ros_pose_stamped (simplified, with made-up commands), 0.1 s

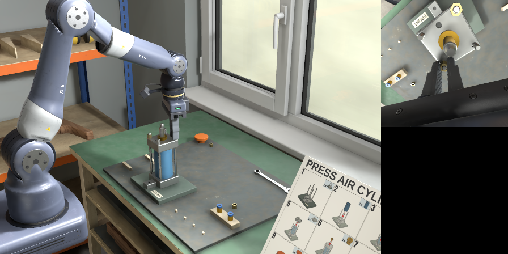R 501 -1 197, 0 0 -100, 32 95 0, 12. Base. Camera -233 -1166 826, 52 76 -40, 82 -57 -2
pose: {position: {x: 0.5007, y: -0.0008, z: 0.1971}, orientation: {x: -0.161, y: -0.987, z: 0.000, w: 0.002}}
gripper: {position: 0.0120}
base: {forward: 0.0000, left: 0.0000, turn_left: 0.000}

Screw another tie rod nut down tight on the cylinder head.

pose: {position: {x: 0.5010, y: -0.0012, z: 0.1967}, orientation: {x: -0.403, y: -0.915, z: 0.000, w: 0.002}}
gripper: {position: 0.0000}
base: {forward: 0.0001, left: 0.0000, turn_left: 0.000}
